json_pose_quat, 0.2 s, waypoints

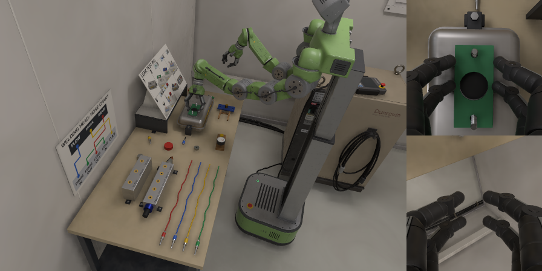R 562 -327 243, 42 -11 -90, 90 -10 43, 22, tips 18 -19 147, 18 19 146, -18 19 146, -18 -19 147. L 627 100 114, -5 45 -89, 99 12 0, 45, tips 18 30 146, 18 -30 147, -18 -32 147, -18 32 147. Base. Camera 133 1408 1136, 23 -72 -66, -93 -36 7
{"right": {"position": [0.562, -0.327, 0.243], "rotation": [0.185, 0.731, 0.645, 0.125], "gripper": 0.022, "thumb": [0.018, -0.019, 0.147], "index": [0.018, 0.019, 0.146], "middle": [-0.018, 0.019, 0.146], "ring": [-0.018, -0.019, 0.147]}, "left": {"position": [0.627, 0.100, 0.114], "rotation": [0.176, -0.644, -0.728, -0.156], "gripper": 0.045, "thumb": [0.018, 0.030, 0.146], "index": [0.018, -0.030, 0.147], "middle": [-0.018, -0.032, 0.147], "ring": [-0.018, 0.032, 0.147]}, "base": [0.000, 0.000, 0.000]}

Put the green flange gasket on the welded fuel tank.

{"right": {"position": [0.563, -0.326, 0.244], "rotation": [0.184, 0.731, 0.646, 0.124], "index": [0.018, 0.019, 0.147], "middle": [-0.018, 0.019, 0.147]}, "left": {"gripper": 0.064, "thumb": [0.018, 0.040, 0.146], "index": [0.018, -0.040, 0.147], "middle": [-0.018, -0.022, 0.143], "ring": [-0.018, 0.020, 0.143]}}
